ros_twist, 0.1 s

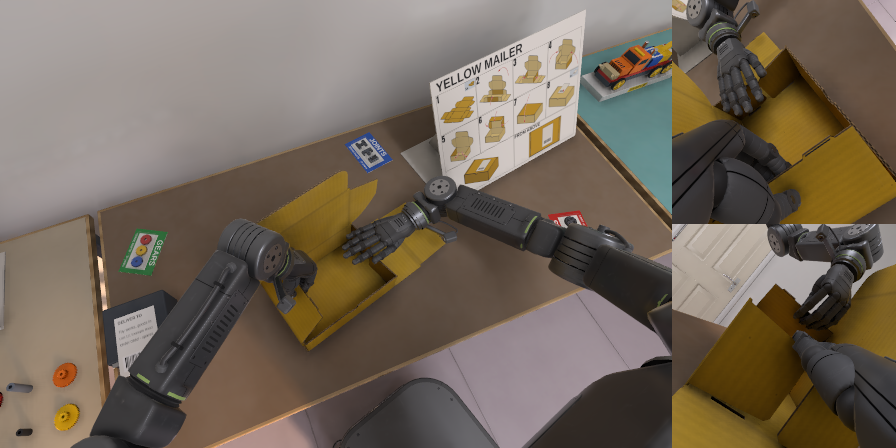R 467 -125 18, -2 63 -78, 11 77 62, 22, tips 40 89 62, 22 118 84, 3 129 85, -14 122 82, -33 104 70. L 468 64 130, -8 37 -93, -9 92 38, 0, tips 14 -38 102, 19 -47 105, 4 -49 104, -10 -51 103, -23 -55 92. Base. Camera 245 107 793, 39 -25 -89, -58 -81 -3

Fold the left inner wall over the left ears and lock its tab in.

right_twist: {linear: {x: 0.000, y: 0.000, z: 0.000}, angular: {x: 0.00, y: 0.00, z: 0.00}}
right_gripper: {position: 0.023}
right_thumb: {thumb_x: 0.000, thumb_y: 0.000, thumb_z: 0.000}
right_index: {index_x: 0.000, index_y: 0.000, index_z: 0.000}
right_middle: {middle_x: 0.000, middle_y: 0.000, middle_z: 0.000}
right_ring: {ring_x: 0.000, ring_y: 0.000, ring_z: 0.000}
right_little: {little_x: -0.006, little_y: 0.014, little_z: -0.011}
left_twist: {linear: {x: 0.000, y: 0.000, z: 0.000}, angular: {x: 0.00, y: 0.00, z: 0.00}}
left_gripper: {position: 0.000}
left_thumb: {thumb_x: -0.005, thumb_y: 0.050, thumb_z: 0.020}
left_index: {index_x: 0.005, index_y: -0.036, index_z: 0.010}
left_middle: {middle_x: 0.000, middle_y: -0.015, middle_z: 0.005}
left_ring: {ring_x: 0.000, ring_y: -0.010, ring_z: 0.000}
left_little: {little_x: 0.002, little_y: -0.012, little_z: 0.001}
cmd_vel: {linear: {x: 0.000, y: 0.000}, angular: {z: 0.00}}
